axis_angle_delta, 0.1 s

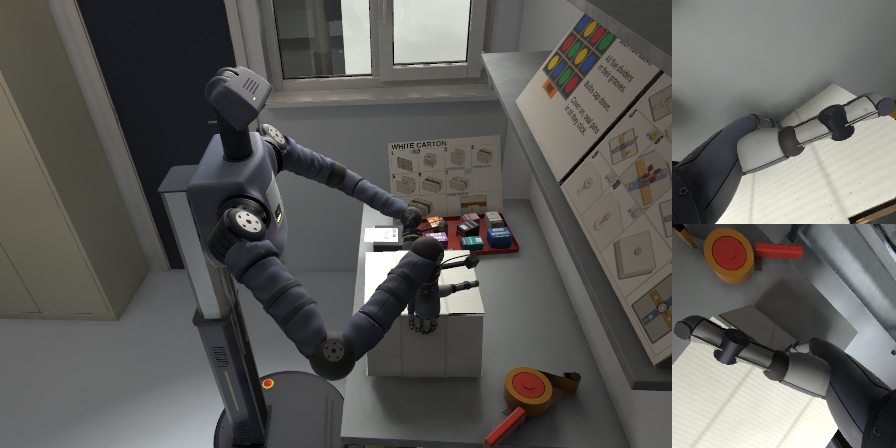R 506 -178 189, 2 67 -74, -3 -74 -68, 91, tips 122 4 33, 21 109 123, 4 110 125, -13 107 121, -29 103 103. L 513 31 88, -4 -100 9, 1 9 100, 90, tips 122 -4 33, 21 -106 124, 4 -111 124, -13 -107 122, -29 -103 103. Base. Camera 353 -1091 1095, -6 82 -57, 100 2 -8

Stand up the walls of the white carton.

right position: -0.2 1.0 -1.9; rotation: 0.13 -0.96 -0.25 0.6; gripper: 8.7; thumb: 0.0 0.0 0.0; index: 0.0 -0.3 0.2; middle: 0.0 -0.3 0.1; ring: 0.0 0.0 0.0; little: 0.1 0.2 -0.1
left position: -0.3 -1.3 -0.2; rotation: -1.00 -0.02 0.04 10.3; gripper: 8.8; thumb: 0.0 0.0 0.1; index: 0.0 0.1 0.0; middle: 0.0 0.4 0.1; ring: 0.0 0.0 0.0; little: 0.1 -0.1 -0.1
